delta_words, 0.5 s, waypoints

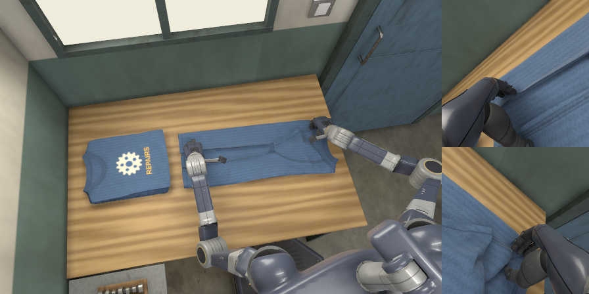R 441 1297 621, -1 100 5, -18 -5 98, 33, tips 15 23 124, 21 71 125, 4 71 125, -12 71 121, -28 73 109. L -76 1299 499, -1 100 2, 17 2 -99, 96, tips 16 9 122, 21 -97 126, 4 -107 125, -13 -107 122, -28 -103 103. Base. Camera 1314, 1 92 39, 100 -2 0

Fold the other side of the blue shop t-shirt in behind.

R left 1 down 2 away 4 tipaway 0 open 41t500476500i500523499m500517500r500515500l500516500 L right 1 down 8 near 1 tipnear 1 close 3t501498501i500505501m500500500r500500500l500499499 B500500500
